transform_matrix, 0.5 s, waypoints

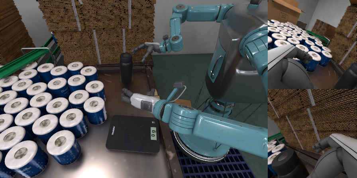R 582 80 161, 62 62 -49, 70 -71 0, 96, tips 15 -12 123, 21 106 124, 4 106 125. L 496 387 179, 31 -86 -41, -94 -34 0, 96, tips 15 12 123, 21 -106 124, 4 -106 125. Camera 408 781 565, 20 -71 -68, -96 -28 1
right matrix: 0.346 0.705 0.620 0.582 0.341 -0.710 0.616 0.080 0.874 -0.001 -0.486 0.161; gripper: 0.096; thumb: 0.015 -0.012 0.123; index: 0.021 0.106 0.124; middle: 0.004 0.106 0.125
left matrix: 0.137 -0.940 0.312 0.496 -0.382 -0.340 -0.859 0.387 0.914 -0.001 -0.406 0.179; gripper: 0.096; thumb: 0.015 0.012 0.123; index: 0.021 -0.106 0.124; middle: 0.004 -0.106 0.125

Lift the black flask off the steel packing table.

right matrix: 0.336 0.711 0.618 0.639 0.346 -0.703 0.621 0.137 0.876 0.005 -0.483 0.113
left matrix: 0.137 -0.940 0.311 0.496 -0.383 -0.340 -0.859 0.387 0.914 -0.001 -0.406 0.179
